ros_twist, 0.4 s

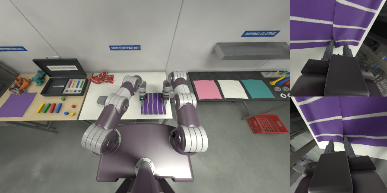R 434 -193 888, -41 0 -91, 91 0 -41, 34. L 429 28 886, -41 1 -91, -91 0 41, 33. Base. Head 0 60. Camera 11 -1 1766, 50 0 -87, 0 -100 0

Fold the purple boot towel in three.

right_twist: {linear: {x: 0.070, y: 0.001, z: 0.082}, angular: {x: 0.00, y: -0.45, z: 0.00}}
right_gripper: {position: 0.037}
left_twist: {linear: {x: 0.069, y: -0.001, z: 0.080}, angular: {x: 0.00, y: -0.43, z: 0.00}}
left_gripper: {position: 0.037}
cmd_vel: {linear: {x: 0.000, y: 0.000}, angular: {z: 0.000}}
head: {pan: 0.00, tilt: 0.00}
